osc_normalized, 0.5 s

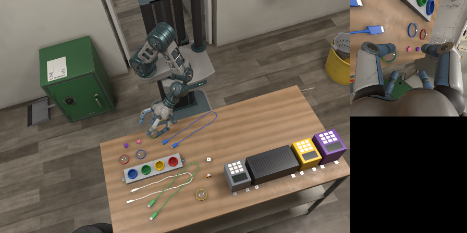R 353 -227 864, 20 -72 -67, -55 -65 53, 91, tips 0 -56 157, 54 0 157, 0 54 157, -55 0 157. Base. Camera 1169 -155 2186, -53 4 -84, 26 96 -12

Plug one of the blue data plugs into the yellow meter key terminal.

[0.056, 0.157, 0.002, -0.023, -0.010, 0.007, 0.21, 0.000, 0.099, 0.000, -0.094, 0.000, 0.000, 0.000, -0.096, 0.003, 0.092, 0.000, 0.004, 0.000, 0.000, 0.000]
